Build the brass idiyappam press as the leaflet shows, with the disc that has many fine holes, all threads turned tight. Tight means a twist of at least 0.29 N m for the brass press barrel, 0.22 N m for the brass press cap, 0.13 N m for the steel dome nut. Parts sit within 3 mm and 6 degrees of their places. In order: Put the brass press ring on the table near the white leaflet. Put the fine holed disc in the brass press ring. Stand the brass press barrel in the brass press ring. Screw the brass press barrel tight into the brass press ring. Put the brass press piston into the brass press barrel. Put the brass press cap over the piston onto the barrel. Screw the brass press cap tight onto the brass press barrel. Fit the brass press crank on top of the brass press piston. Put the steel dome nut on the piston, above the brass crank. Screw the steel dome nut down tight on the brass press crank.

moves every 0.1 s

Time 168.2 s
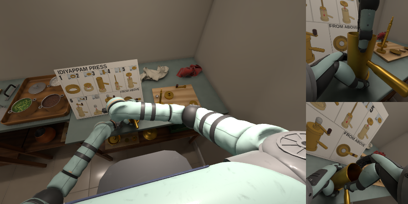C556 R473639331500600500533500594052t515504605i521570606m505568605e539602304 L473662330576564508509501400057t514494604i521428605m507421605e416621236 E487554

Rt500499500i500502500m500502500
Rt500498500i500502500m500503500
Rt500495500i500507500m500508500
Rt499492500i499509500m500510500
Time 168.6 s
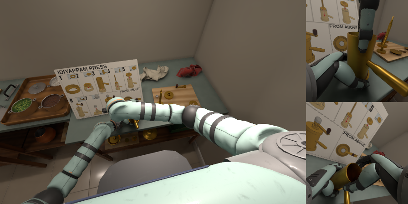C556 R473639331500600500534500594061t515501605i521575606m505574606e539602304 L472662330576564508510502400057t514493604i521428605m507421605e417621236 E487554

Rt498495500
Rt498500500
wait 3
Rt500505501i500498500m500497500
Rt500501500i500499500m500498500
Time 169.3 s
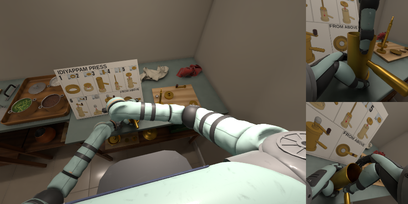C556 R473639331500600500534500594067t513500605i520579606m505579605e539602304 L472662330576564509510502400056t514493604i521428605m507421605e417621236 E487554

Rt500504500i500498500m500498500
Rt500511500i499495501m500495500
Rt499500500i500499500m500499500
R499498500500489500500m500501500
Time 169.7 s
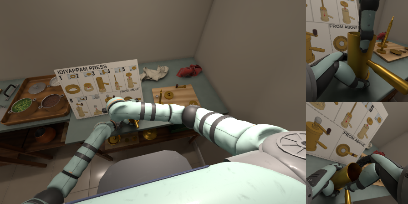C556 R473639331500600500531500595059t513504605i520576606m505575605e539602304 L472662330576564508510502400056t515493604i521428605m507421605e417621236 E487554

R497498500500469500500t500495499 Lt502471495
R497499499500455500500e534468534
R499499499499450500500
R501499499499461500500
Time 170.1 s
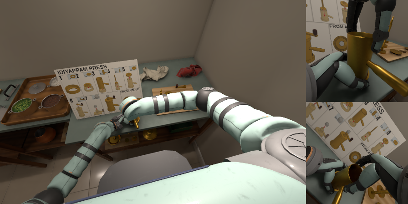C556 R471639331501600500468500595064t513501604i520577606m505577605e551591316 L472662330576564509510502400056t514493604i521428605m507421605e416621236 E487554

R501498500500481501500
Rt500501500
hold
hold
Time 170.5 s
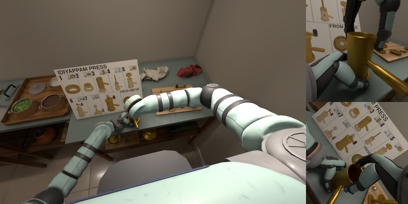C556 R471639331500600501459500591064t513501604i520577606m505577605e555588318 L472662330576564509510502401056t514493604i521428605m507421605e417621236 E487554

Rt500507501i500496500m500495500
R501499499
Rt500505500i500496500m500495500
Rt500498500i500496500m500495500
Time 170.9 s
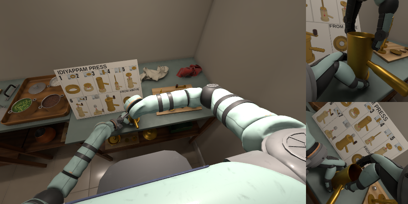C556 R471639331500600500459500591054t513505605i520572606m505572606e555588318 L472662330576564509510502401056t514493604i521428605m507421605e416621236 E487554

Ri500496500m500495500
Ri500496500m500498500
Ri500496500m500501500
Rt500506500i500498500m500497499
Rt501518499i499492499m500490498
Rt502530495i499487498m500485496
Rt502530494i499485498m500485496
Rt502532493i498483497m500482495
hold
Rm500482496
hold
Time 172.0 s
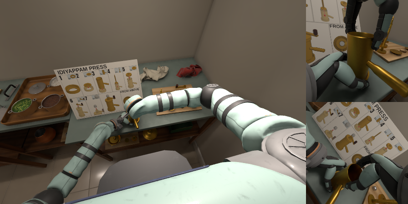C556 R471639331500600500459500591049t512507605i520569605m505569605e555588318 L472662330576564509510502401056t514494604i521428605m507421605e417621236 E487554

hold
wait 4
R501499499500502500500
R501499499500506500500
R501499499499510500500e493503498
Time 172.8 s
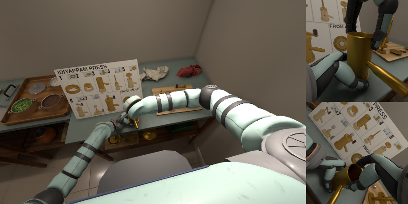C556 R471639331500600500465500594049t511508605i520569605m505569605e555589317 L472662330576564509510502400056t513494604i521428605m507421605e417621236 E487554

R501499500500513500500
R501499500500515500500t505531493
R501499500500516500500
R502499500500516500500t510531494
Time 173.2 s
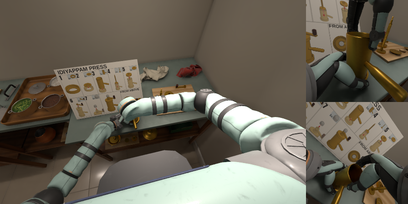C556 R471639331500600500486500599048t508508604i521568605m506569605e550592314 L473662330577564508509501400055t514492605i521429605m507421605e417621236 E487554

R502499499500517500500
R502499498500517500500
R501499498500517500500t511531494m498482495e487509491 Lt502473495i497508500m499517498
R501499498500517500500
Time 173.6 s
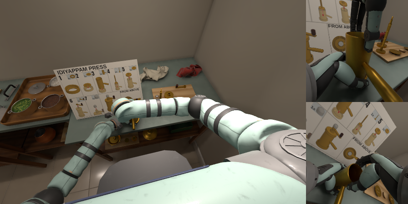C556 R471639331500600500510500600048t508508604i522568605m506569605e545596310 L473662330577564508509501400054t514492605i521429605m507421605e416621236 E487554

R501499499500517499500t512531494
R501499499500516499500
R501499499500513500500t513531493
R501499499500509500500
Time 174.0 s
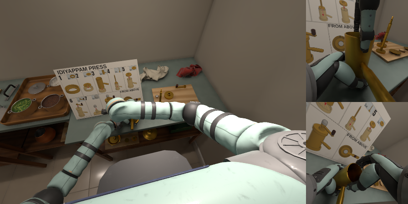C556 R471639331500600500528500596048t509508604i522568605m505568605e540600306 L473662330577564507509501400054t514492605i521430605m507421605e416621236 E487554

Rt513532493i497483498
hold
hold
Rt507516498i498491499m500492498
Rt499500500i500500499m500499500
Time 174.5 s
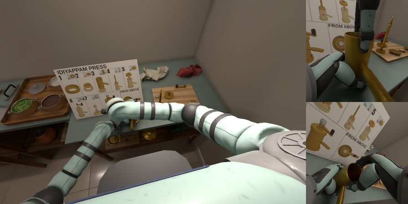C556 R471639331500600500529500596048t509507604i522569605m505568605e539601305 L473662330577564507509500400053t514492605i521430605m507421605e416621236 E487554

Rt500499500i500501500m500501500
Rt500499500i500502500m500502500
Rt501499500i499502500m500502500
Rt501498500i500503500m500503500
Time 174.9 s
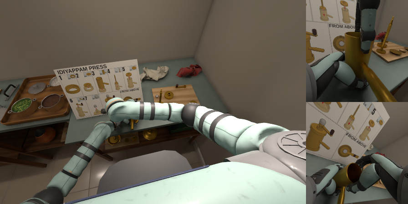C556 R471639331500600500530500595053t508505604i522571605m505570605e539601305 L473662330577564508509501400053t514492605i521430605m507421605e416621236 E487554

Rt503493500i499507500m500508500
Rt503492500i499508500m500509500
Rt503495500
hold
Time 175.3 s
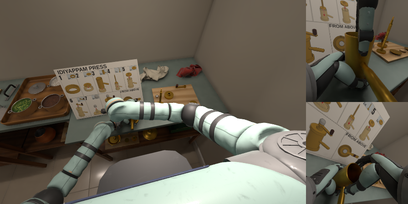C556 R471639331500600500531500595069t512498604i521580605m505579605e539601305 L473662330577564508510501400053t515492605i521430605m507421605e416621236 E487554

Rt501500500i499501500
Rt501501500i499500500 Lt501473495i498506500m498517498
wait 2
R501496499t500506500i500494500m500494500
R501492500t500511500i500488500m500489500
R504486502500499500500t500513500i500487500m500488500e503498503
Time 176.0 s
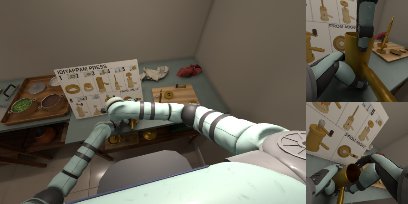C556 R471637331500600500531500595058t512504604i520574605m505574605e538601305 L473662330577564508510501400053t514492605i521430605m506421605e416621236 E487554

R510479505500496500500t500503500i500488500m500488500e510496507
R523473514500487500500t500506500i500499500m500500499e532487519
R535472522500476500500t501510499i500497499m500498499 Lt499473495
R543474527499468500500t501512499i500497499m500498499
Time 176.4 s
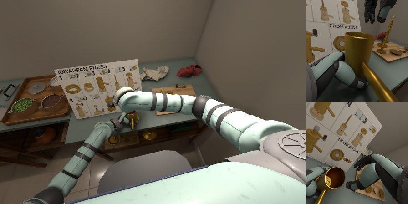C556 R481627337500600500511500599043t513511604i520566605m505567605e553595313 L473662330577564508510501400053t515492605i521430605m506422605e417621236 E487554

R546476528499464500500t500502500i500495500m500496500
R546476528499463500500t500499501i500500501m500499501
R544477528499464500500t500511499i499495500m500495500
R542481526500468501500t500501500i500499500m500499500
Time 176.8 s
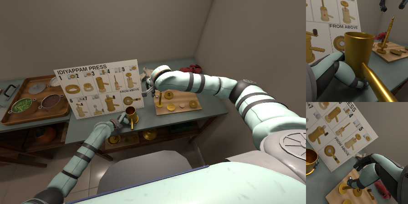C556 R500617349501600499457501590033t513517604i520562605m505563605e583580316 L472662330577564508510501401053t514492605i521430605m506422605e416621236 E487554

R537487523500475501500t500508498i500495499m500496499
R525496516500486500500t500496500i501501500m500500501
R513504509500494500500
R505504503
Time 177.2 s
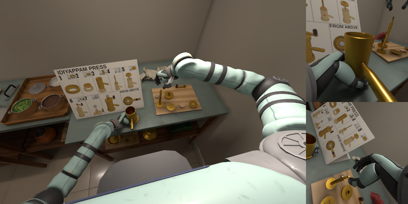C556 R512616356500600499436501577029t513519604i520560605m505561605e595574312 L472662330577564508510501401053t514492605i521430605m506422605e416621236 E487554

R501501500t500498501
hold
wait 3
Lt498473495m500516499
hold
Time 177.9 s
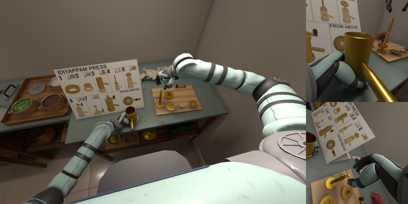C556 R512616357500600499436501577031t513517605i520561605m505561606e596574312 L472662330577564508510501401053t514492605i521430605m506422605e416621236 E487554

R499498500500499500500
hold
hold
R500499499
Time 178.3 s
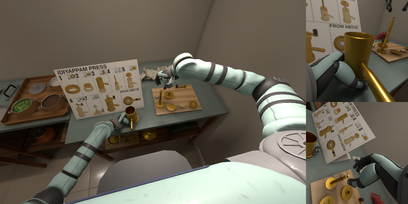C556 R512616357500600499435501576031t513517605i520561605m505561606e596574312 L472662330577564508510500401053t513492604i521430605m507421606e416621236 E487554

hold
hold
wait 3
R500503499
R500508499
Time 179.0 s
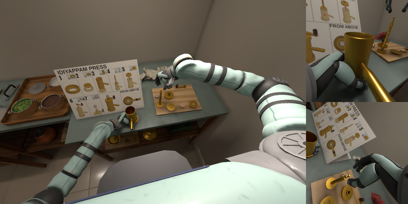C556 R512617356500600499435501576031t513517605i520561605m505561606e596575312 L472662330577564508510500400053t513492604i521430605m507421606e416621236 E487554

R501513499
R501518499501500500500
R500520499
R500519499
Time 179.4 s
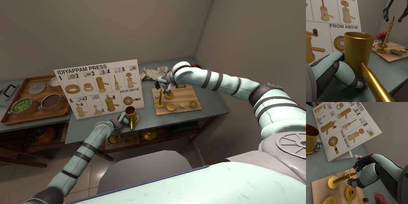C556 R512626356500600500435500576031t513517605i520561605m505561606e595579310 L472662330577564508510500400053t513492604i521430605m507421606e416621236 E487554

R501513499 Lt501474495m499517498
R501507499
R500503499
hold
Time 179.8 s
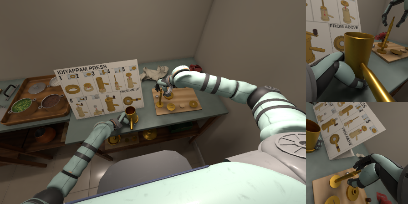C556 R512629356500600500435500576031t513517605i520561605m505561606e595582309 L472662330577564508510500400053t513492604i521430605m506421606e416621236 E487554

hold
Rt500504500i500498501m500496500
Rt500506500i500496501m500494500
Ri500495500m500494500
Rt500505500i500493500m500494500
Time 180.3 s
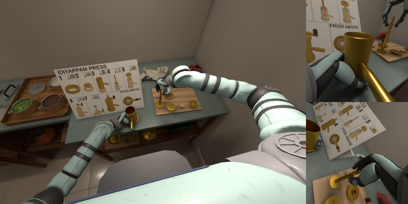C556 R512629356500600500435500576021t513522605i520557606m505555606e595582309 L472662330577564508510501401053t513492604i521430605m506421606e416621236 E487554

Rt500505500i500493500m500494500
Ri500494500m500494500
Rt500505500i499493500m500494500
Rt500505500i499493500m500494500
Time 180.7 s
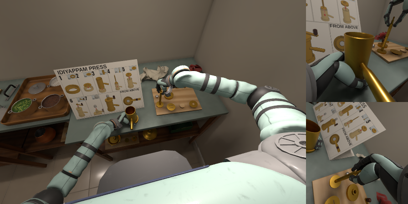C556 R512629356500600500435500576009t513528605i520549606m505548606e595582309 L472662330577564508510501401053t513492604i521430605m506421606e416621236 E487554

Rt500505500i500493500m500494500
Rt500503499i500497499m500498499
Rt500507497i499496497m500497497
Rt501511496i498496497m500496496
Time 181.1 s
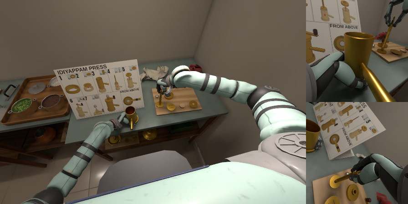C556 R512629356500600500435500576006t513528605i520547606m505547605e595581309 L472662330577564508510501401053t513492604i521430605m506421606e416621236 E487554

hold
hold
Rt501509497
hold
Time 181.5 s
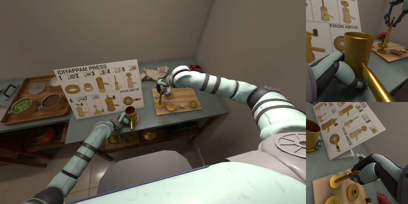C556 R512629356500600500435500576006t513529604i520547605m505547605e595582309 L472662330577564508510501401053t513492604i521430605m506421606e416621236 E487554

hold
R501497499
hold
hold
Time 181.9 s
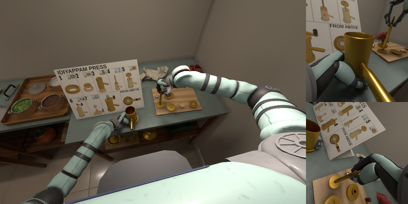C556 R512629356500600500435500576006t513529604i520548605m505547605e595581309 L472662330577564508510501401053t513492604i521430605m506421606e416621236 E487554

hold
R500496500
R500491500
R499480499500498500500
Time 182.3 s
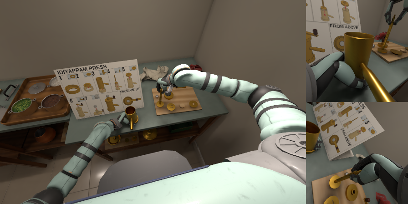C556 R512626356500600500435500576006t513529604i520548605m505547605e595581309 L472662330577564508510501401053t513492604i521430605m506422606e416621236 E487554

R498468498500494500500
R496455497500486500500
R492447495500479500500
R483449489500474500500
